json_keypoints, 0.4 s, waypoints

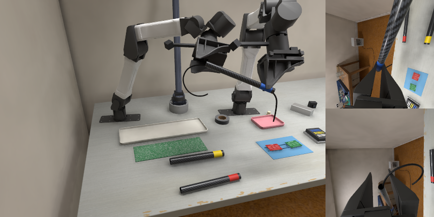R 410 -9 1161, 95 -19 -25, -28 -18 -94, 44. L 459 180 1103, 64 -7 -77, -77 3 -64, 15. Camera 989 -134 1325, -89 4 -46, 6 100 -3
{"right": {"points": [296.3, 13.6, 1190.3, 419.3, -3.6, 1190.8, 401.2, -14.9, 1130.2]}, "left": {"points": [383.1, 188.7, 1195.1, 445.8, 180.9, 1091.6, 472.7, 180.0, 1113.9]}}

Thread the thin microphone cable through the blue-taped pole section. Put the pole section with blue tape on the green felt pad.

{"right": {"points": [291.0, 15.5, 1190.6, 413.9, -2.2, 1190.9, 395.7, -13.3, 1130.3]}, "left": {"points": [383.0, 188.6, 1195.0, 449.6, 180.7, 1094.7, 468.8, 180.1, 1110.7]}}
